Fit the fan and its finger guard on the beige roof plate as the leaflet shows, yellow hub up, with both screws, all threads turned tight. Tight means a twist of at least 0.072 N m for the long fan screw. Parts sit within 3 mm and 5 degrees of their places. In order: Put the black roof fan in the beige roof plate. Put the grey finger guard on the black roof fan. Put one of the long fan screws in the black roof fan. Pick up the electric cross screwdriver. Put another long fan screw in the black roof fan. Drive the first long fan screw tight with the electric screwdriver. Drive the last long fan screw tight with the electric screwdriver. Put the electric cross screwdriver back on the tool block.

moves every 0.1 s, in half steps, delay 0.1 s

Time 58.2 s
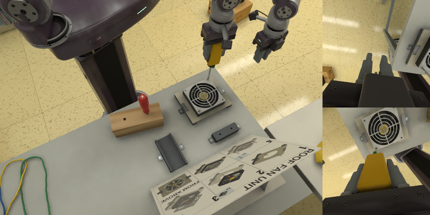C562 R537655382500600500403500475046e485552377 L584673391500600500410500455020e547558408

hold
hold
R496506497
hold
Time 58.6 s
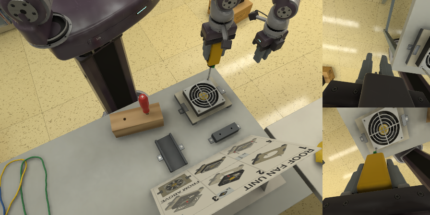C562 R537655382500600500403500474046e485552377 L584673392500600500410500455020e547558408

hold
R497506499
hold
R496508500
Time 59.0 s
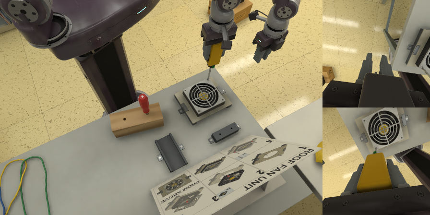C562 R537655382500600500403500475046e485552377 L584673392500600500410500455020e547558408

hold
hold
R497506499
hold
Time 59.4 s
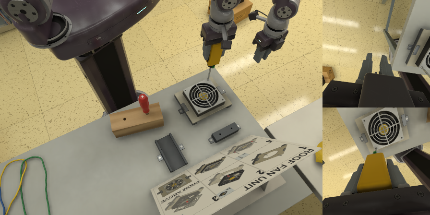C562 R537655382500600500403500475046e485552377 L584673392500600500410500455020e547558408

hold
hold
R496508497
hold
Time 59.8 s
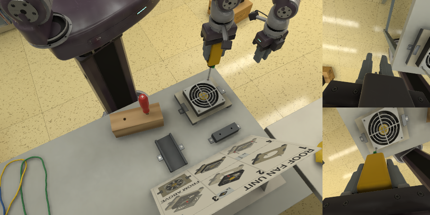C562 R537655382500600500403500475046e485552377 L584673392500600500410500455020e547558408

hold
R496506500
hold
R497506499
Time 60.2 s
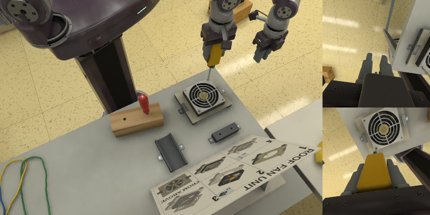C562 R537655382500600500403500475046e485552377 L584673392500600500410500455020e547558408

hold
R497508499
hold
hold
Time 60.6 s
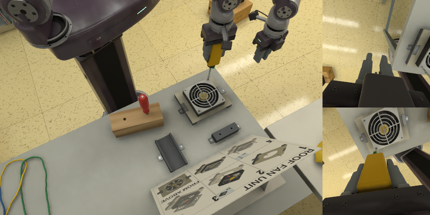C562 R537655382500600500403500474046e485552377 L584673391500600500410500455020e547558408

hold
hold
hold
hold
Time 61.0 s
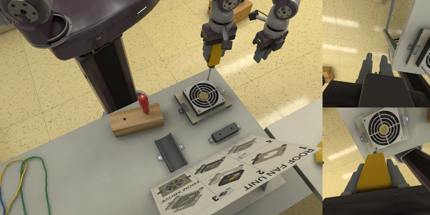C562 R538655382500600500404500473046e485553377 L584673392500600500410500455020e547558408

R495508498502504499500
hold
R495506498
hold
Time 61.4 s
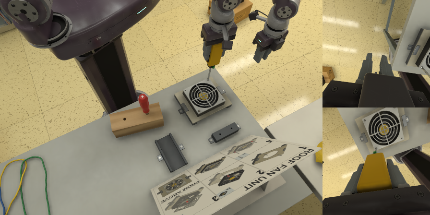C562 R537655382500600500404500473046e485552377 L584673392500600500410500455020e547558408

hold
R496484497500502500500
R492462498
R476440497
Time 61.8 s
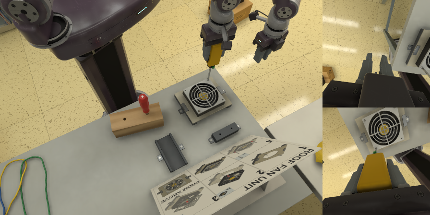C562 R537653382501600500404501474046e484550377 L585673391499600500410499455020e547558408

R452440496
R430448497
R417450495
R408448494
